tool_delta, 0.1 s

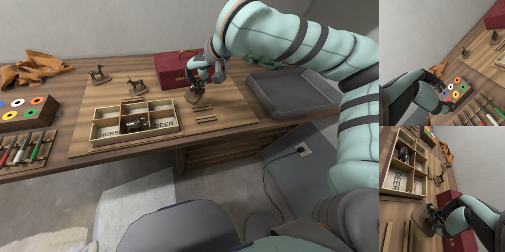R 44 269 340, 17 98 14, -83 7 56, 16, tips 13 25 104, 17 53 105, 3 54 105. L -483 157 161, 0 100 0, 24 0 -97, 33, tips 13 -17 105, 18 -62 106, 4 -62 105. Base. Camera 400, 5 84 55, 100 -6 0

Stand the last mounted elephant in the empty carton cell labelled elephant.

R517517488502501517485t500512496i500492497m500495499 L500500500500500500499t500501500i500500500m500499500 B500500500
